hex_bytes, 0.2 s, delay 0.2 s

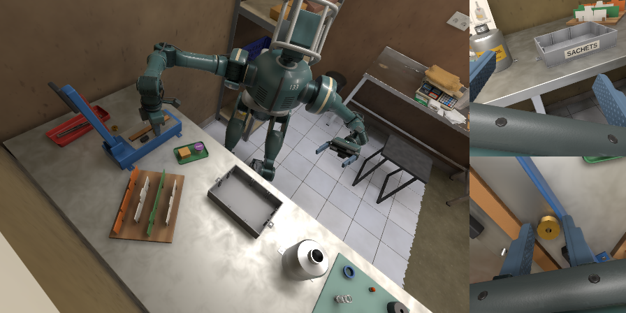R -182 696 576, 0 100 0, 49 -1 -87, 32. L 527 639 497, -81 6 -59, -51 42 75, 110. Base. Camera 1585, 16 81 57, 98 -19 0

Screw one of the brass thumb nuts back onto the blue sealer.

800800800802808376FEF800800800800800800000800800800
